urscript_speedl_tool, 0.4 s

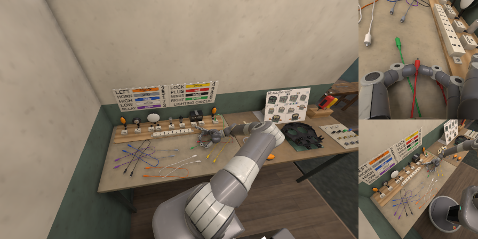R 164 877 630, -87 50 1, -10 -19 98, 4, tips 0 -17 159, 30 116 165, 0 10 161, -30 126 155. Base. Camera 891, 0 71 71, 100 0 0

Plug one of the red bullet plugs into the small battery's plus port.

speedl(in_tool([0.037, 0.006, -0.022, 0.00, 0.00, 0.00]), a=5)
rq_move(255)
set_thumb([0.000, 0.000, 0.000])
set_index([0.000, -0.014, 0.009])
set_middle([0.000, 0.000, 0.000])
set_ring([0.000, 0.004, -0.001])
set_base([0.000, 0.000, 0.000])
